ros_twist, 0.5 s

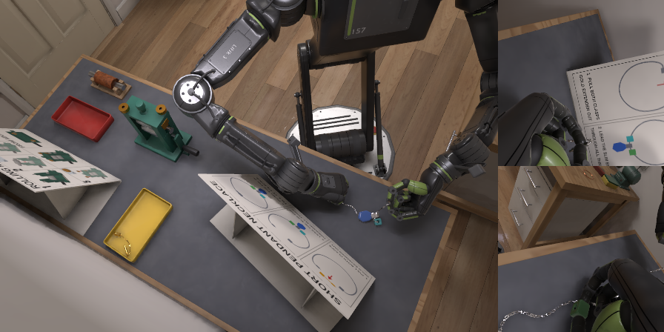R 413 -161 849, 0 0 -100, 2 100 0, 5, tips 18 32 106, 19 60 108, 7 44 65, -9 40 57, -21 40 52. L 502 -55 976, -7 -100 -4, -78 4 63, 0, tips 17 -39 105, 19 -51 108, 7 -45 63, -10 -42 56, -22 -42 51. Base. Camera 778 -302 1871, -43 -7 -90, 10 99 -12

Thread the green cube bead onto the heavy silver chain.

right_twist: {linear: {x: 0.004, y: 0.001, z: 0.046}, angular: {x: 0.00, y: -0.02, z: -0.05}}
right_gripper: {position: 0.000}
right_thumb: {thumb_x: 0.000, thumb_y: 0.000, thumb_z: 0.000}
right_index: {index_x: 0.000, index_y: 0.000, index_z: 0.000}
right_middle: {middle_x: 0.000, middle_y: 0.002, middle_z: -0.003}
right_ring: {ring_x: -0.001, ring_y: 0.005, ring_z: -0.002}
right_little: {little_x: -0.001, little_y: 0.003, little_z: -0.003}
left_twist: {linear: {x: 0.000, y: 0.000, z: 0.000}, angular: {x: 0.00, y: 0.00, z: 0.00}}
left_gripper: {position: 0.000}
left_thumb: {thumb_x: 0.000, thumb_y: 0.000, thumb_z: 0.000}
left_index: {index_x: 0.000, index_y: 0.000, index_z: 0.000}
left_middle: {middle_x: 0.000, middle_y: 0.000, middle_z: 0.000}
left_ring: {ring_x: 0.000, ring_y: 0.000, ring_z: 0.000}
left_little: {little_x: 0.000, little_y: 0.000, little_z: 0.000}
cmd_vel: {linear: {x: 0.000, y: 0.000}, angular: {z: 0.000}}
